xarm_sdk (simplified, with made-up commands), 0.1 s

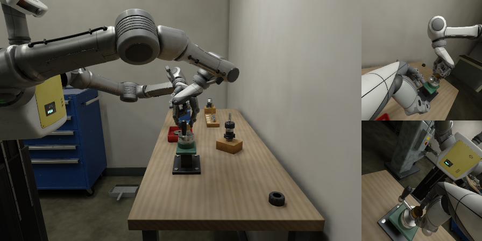R 602 -72 161, 0 0 -100, -100 -9 0, 11, tips 15 31 134, 16 69 134, 7 48 68, -11 47 60. L 591 109 190, -46 -68 -57, -83 56 0, 47, tips 13 -19 134, 26 -82 135, 6 -83 135, -11 -43 71. Camera 522 -889 413, 8 96 -28, 100 -9 -3
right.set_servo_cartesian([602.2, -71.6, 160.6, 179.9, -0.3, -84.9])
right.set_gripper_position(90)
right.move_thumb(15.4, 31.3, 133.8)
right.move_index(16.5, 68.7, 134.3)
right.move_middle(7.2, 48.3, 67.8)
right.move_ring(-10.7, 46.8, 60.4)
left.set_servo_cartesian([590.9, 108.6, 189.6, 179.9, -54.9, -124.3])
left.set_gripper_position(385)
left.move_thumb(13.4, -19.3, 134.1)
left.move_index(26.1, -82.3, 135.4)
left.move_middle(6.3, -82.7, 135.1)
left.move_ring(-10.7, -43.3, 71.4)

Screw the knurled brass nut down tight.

right.set_servo_cartesian([603.4, -76.2, 159.6, 180.0, 0.1, -107.4])
right.set_gripper_position(0)
right.move_thumb(15.4, 37.3, 132.8)
right.move_index(17.5, 63.7, 133.3)
right.move_ring(-10.7, 46.9, 60.4)
left.set_servo_cartesian([591.5, 107.7, 189.5, 179.8, -54.9, -124.3])
left.set_gripper_position(384)
left.move_thumb(13.6, -19.1, 134.1)
left.move_index(25.4, -81.9, 135.3)
left.move_middle(6.3, -82.8, 135.1)
left.move_ring(-10.7, -43.2, 70.7)
